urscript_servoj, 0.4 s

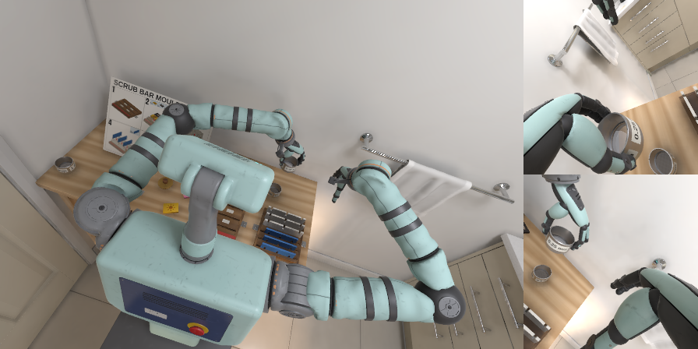R joints 13 110 30 125 125 -93 76, 413 -318 316, 0 0 -100, 100 0 0, 81, tips 13 -10 103, 18 89 104, 3 90 105. L joints 114 22 -74 73 111 -68 35, 520 -169 242, 0 0 -100, -48 88 0, 52, tips 13 -8 104, 18 -72 105, 3 -72 105. Torso joints 192. Base. Camera -121 -68 893, 64 -2 -77, 24 -94 23
servoj([0.2318, 1.9165, 0.5319, 2.1888, 2.1891, -1.6192, 1.3255]) # right
rq_move(0) # right
set_thumb([0.013, -0.010, 0.103]) # right
set_index([0.018, 0.089, 0.104]) # right
set_middle([0.003, 0.090, 0.105]) # right
servoj([1.9875, 0.3904, -1.2866, 1.2729, 1.9452, -1.1940, 0.6163]) # left
rq_move(91) # left
set_thumb([0.013, -0.008, 0.104]) # left
set_index([0.018, -0.072, 0.105]) # left
set_middle([0.003, -0.072, 0.105]) # left
set_torso([0.192])
set_base([0.000, 0.000, 0.0000])

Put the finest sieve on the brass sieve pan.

servoj([0.2328, 1.9137, 0.5334, 2.1899, 2.1896, -1.6228, 1.3275]) # right
servoj([1.9886, 0.3909, -1.2867, 1.2746, 1.9449, -1.1940, 0.6182]) # left
rq_move(140) # left
set_thumb([0.014, -0.022, 0.103]) # left
set_index([0.017, -0.064, 0.105]) # left
set_middle([0.003, -0.067, 0.105]) # left
set_base([-0.012, 0.043, 0.1953])
